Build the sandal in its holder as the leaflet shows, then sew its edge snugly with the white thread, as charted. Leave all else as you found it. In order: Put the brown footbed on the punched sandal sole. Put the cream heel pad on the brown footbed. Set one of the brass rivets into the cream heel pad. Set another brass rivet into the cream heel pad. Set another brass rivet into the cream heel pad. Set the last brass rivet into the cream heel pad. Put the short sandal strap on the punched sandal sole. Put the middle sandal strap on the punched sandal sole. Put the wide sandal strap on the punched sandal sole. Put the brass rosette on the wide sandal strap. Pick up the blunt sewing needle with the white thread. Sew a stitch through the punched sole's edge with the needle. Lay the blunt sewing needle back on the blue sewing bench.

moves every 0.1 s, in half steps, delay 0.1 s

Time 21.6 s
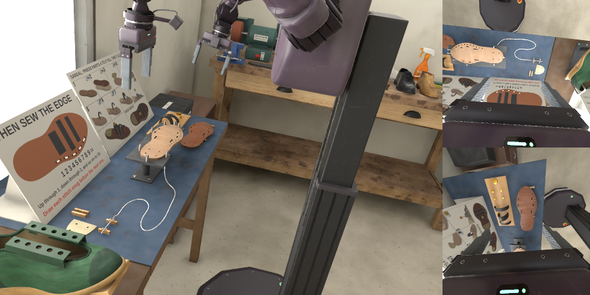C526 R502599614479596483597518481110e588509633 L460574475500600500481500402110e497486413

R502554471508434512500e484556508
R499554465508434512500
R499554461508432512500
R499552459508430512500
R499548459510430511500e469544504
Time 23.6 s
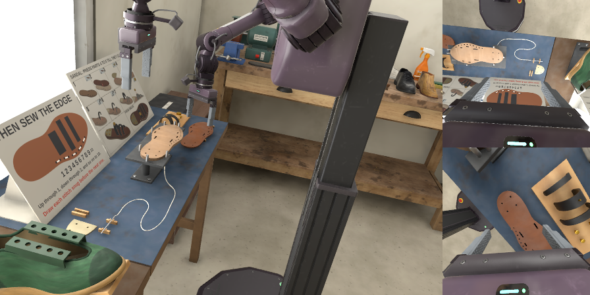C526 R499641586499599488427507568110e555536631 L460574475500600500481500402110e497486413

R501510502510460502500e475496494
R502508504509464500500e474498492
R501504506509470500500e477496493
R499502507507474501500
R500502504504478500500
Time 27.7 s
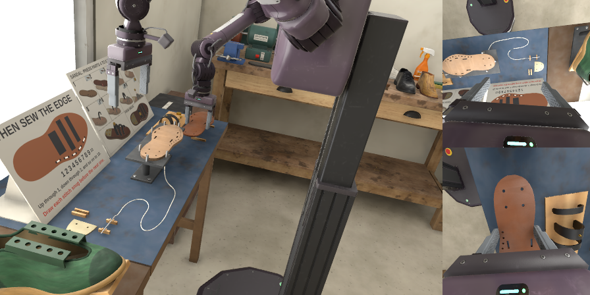C526 R498644586500600500403500526073e545534628 L457584466501600500458500409110e497491408

R486424432e454478482 L489548457500536500500e498534481
R483434422500498500500 L490542459500536500500e498540481
R484446413 L490536465500536500500e498534486
R483456406499498498500e421478448 L494530472498534501500e498524490
R481464403499496498500e413464437 L495526476499534503500e498522492
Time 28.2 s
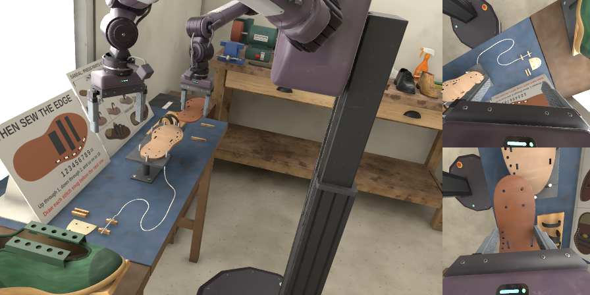C526 R494624566500600500403500525073e534529623 L453597455501600500429500429110e498499402

R480472404e418466428 L495526476501536502500e500524491
R481480403e425472420 L495526476500536500500e499520494
R482488400501498502500e431478413 L495524476500536500500e499520494
R481498401e439494411 L495520480500536500500e499520494
R481508403500498500500 L498516486500534500500
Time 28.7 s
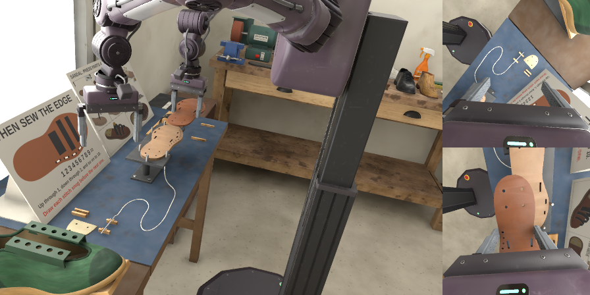C526 R488618539500600500403500522073e512521602 L451605448500600500410500457110e499505399

R484522408 L500510491498534501500
R486532418498498501500 L499508494499536503500e497510499
R491538442 L499508494501536502500e500514496
R496538467 L501508493500536500500e497514499
R499524487 L501508493500536500500e495506504
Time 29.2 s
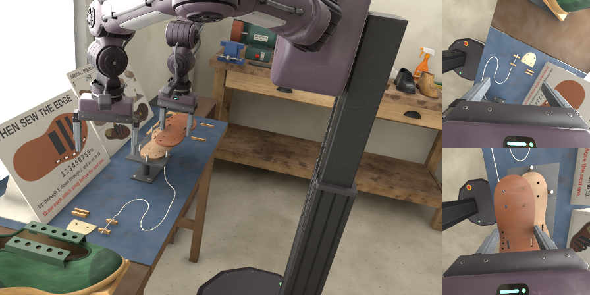C526 R483625516501600500402501521073e502526580 L450609444500600500400500490110e499509397

R502508499 L499508494500534500500e495502504
L499506494500534500500e496508502
L501506493498534501500
L502506495498520501500e497514499
hold
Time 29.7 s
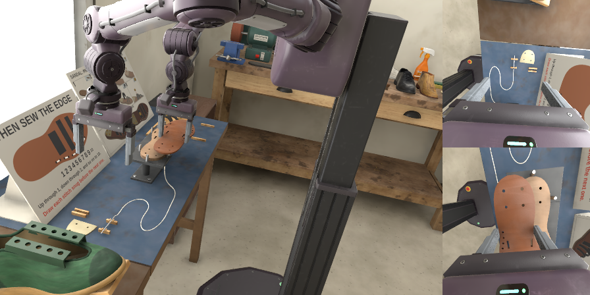C526 R483628514500600500402500521073e501529578 L449611442500600500403500524110e499510397

hold
R501498502
L503496503500500500500
hold
R503498503
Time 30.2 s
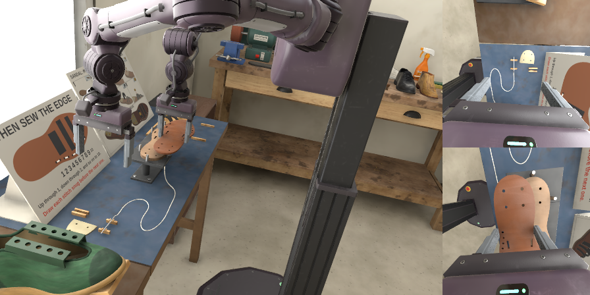C526 R482628514500600500402500521073e501528578 L449611442500600500404500526110e500512396

R502498504
R502498504
hold
hold
R483498506
R463500511
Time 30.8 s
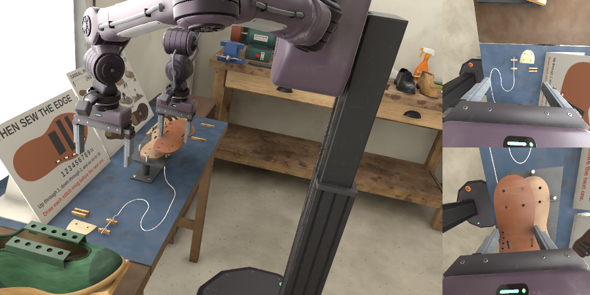C526 R482628514500600500402500521073e501528578 L449611442500600500404500526110e500512396

R459504512
R467508509
R480516505
R496522502501502502500
R505520502
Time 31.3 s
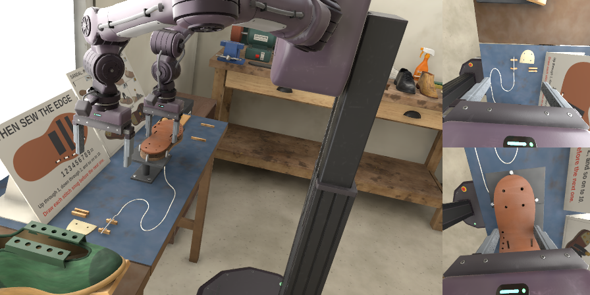C526 R473631516501600500402501521073e501529577 L449611442500600500404500526110e500512396

R503512503498500501511
R501504502
hold
hold
hold
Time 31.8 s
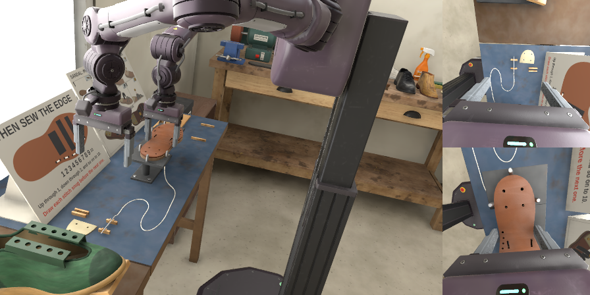C526 R473634516500600500402500522084e501531576 L449611442500600500404500526110e500512396

hold
R503496503 L501502502
R503478507 L491524504
R502458519 L481548507500500500484
R503454545 L477564508
R504460575 L474572510501500502470
